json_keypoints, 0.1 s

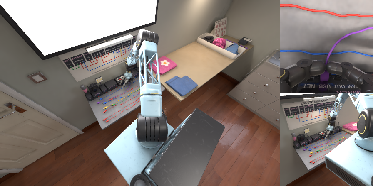R 686 -379 30, 6 8 -100, 12 99 8, 0, tips 0 -14 157, 30 114 165, 0 9 159, -30 114 165. Base. Camera -10 150 994, 41 -42 -81, -72 -69 0
{"arm": {"points": [678.9, -388.7, 149.0, 684.7, -389.3, 28.7, 687.1, -369.5, 30.4], "thumb": [0.0, -13.9, 157.4], "index": [30.3, 114.1, 165.0], "middle": [0.0, 9.3, 159.1], "ring": [-30.3, 114.0, 165.3]}, "base": [0.0, 0.0, 0.000]}

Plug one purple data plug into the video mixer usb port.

{"arm": {"points": [677.8, -387.9, 150.7, 683.4, -388.7, 30.4, 685.6, -368.9, 32.0], "thumb": [0.0, -12.1, 156.1], "index": [30.3, 113.9, 165.3], "middle": [0.0, 6.2, 157.5], "ring": [-30.3, 113.9, 165.5]}, "base": [0.4, 0.0, 0.001]}
